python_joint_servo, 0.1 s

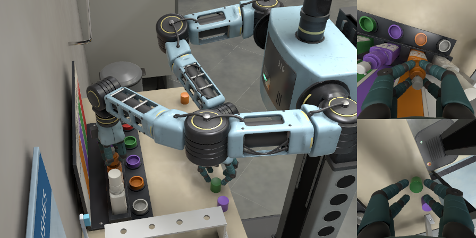R joints 85 7 -110 116 76 -74 -44, 262 36 858, 0 0 -100, -92 40 0, 28, tips 18 -22 131, 19 22 131, -19 22 131, -19 -22 131. L joints 88 2 -96 55 -89 84 160, 554 -7 940, 1 1 -100, -28 96 1, 5, tips 19 12 129, 19 -9 129, -19 -9 130, -19 12 130. Torso joints 715. Base. Camera 510 823 1789, -13 -74 -66, -99 17 0
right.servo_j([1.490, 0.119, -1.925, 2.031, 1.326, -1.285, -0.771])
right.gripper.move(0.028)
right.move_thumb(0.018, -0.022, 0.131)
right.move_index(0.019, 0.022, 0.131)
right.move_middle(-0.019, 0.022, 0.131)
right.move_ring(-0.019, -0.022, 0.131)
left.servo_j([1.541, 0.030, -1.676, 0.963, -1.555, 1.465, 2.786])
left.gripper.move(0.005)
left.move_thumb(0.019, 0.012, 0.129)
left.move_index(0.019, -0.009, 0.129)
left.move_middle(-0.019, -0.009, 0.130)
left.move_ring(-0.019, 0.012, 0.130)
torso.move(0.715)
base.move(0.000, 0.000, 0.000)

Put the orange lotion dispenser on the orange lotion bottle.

right.servo_j([1.490, 0.118, -1.925, 2.031, 1.325, -1.286, -0.770])
right.move_index(0.019, 0.021, 0.131)
left.servo_j([1.538, 0.039, -1.665, 0.970, -1.546, 1.468, 2.542])
left.gripper.move(0.000)
left.move_thumb(0.019, 0.005, 0.127)
left.move_index(0.019, 0.003, 0.124)
left.move_middle(-0.019, 0.004, 0.124)
left.move_ring(-0.019, -0.001, 0.124)
